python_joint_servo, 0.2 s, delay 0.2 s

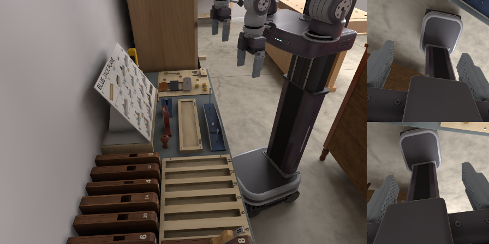R joints -14 6 18 127 0 30 14, 329 -118 346, 0 0 -100, 0 -100 0, 94. L joints 0 13 21 119 0 28 0, 367 191 321, 0 0 -100, 0 -100 0, 94. Torso joints 932. Base. Camera 850 879 716, -24 -75 -62, -94 34 -5
right.servo_j([-0.251, 0.108, 0.311, 2.208, 0.001, 0.516, 0.250])
right.gripper.move(0.094)
left.servo_j([0.003, 0.219, 0.359, 2.079, -0.001, 0.487, -0.002])
left.gripper.move(0.094)
torso.move(0.932)
base.move(0.000, 0.000, 0.000)

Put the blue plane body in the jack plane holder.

right.servo_j([-0.245, 0.104, 0.311, 2.213, 0.003, 0.514, 0.243])
left.servo_j([-0.003, 0.214, 0.359, 2.083, -0.003, 0.486, 0.006])
base.move(0.070, 0.073, -0.179)
